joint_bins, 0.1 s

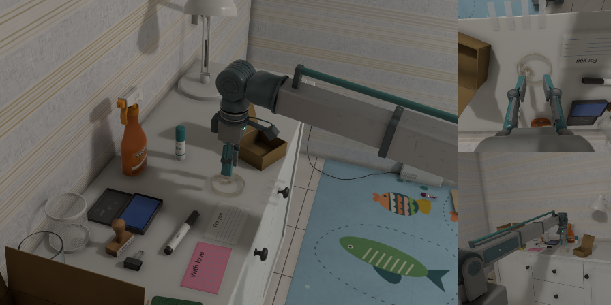R joints 8 93 207 207 0 -93 -8, 913 -128 868, 0 0 -100, 0 100 0, 32. Torso joints 560. Camera 655 843 1619, 21 -79 -58, -95 -30 6

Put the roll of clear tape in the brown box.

128 126 128 128 128 130 128 84 128
